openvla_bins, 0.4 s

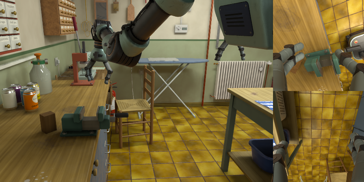R 505 -179 1161, -1 96 28, -99 4 -14, 126, tips 0 -75 146, 12 74 147, -12 74 147. L -183 -56 1026, -13 95 28, 94 20 -26, 66, tips 0 44 146, 12 -39 147, -12 -39 147. Camera 1315, 1 -96 -28

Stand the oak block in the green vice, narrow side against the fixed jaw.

128 128 128 128 128 128 255 128 128 128 128 128 128 128 128 128 66 153 89 121 159 148 136 128 135 129 128 117 129 128 117 129
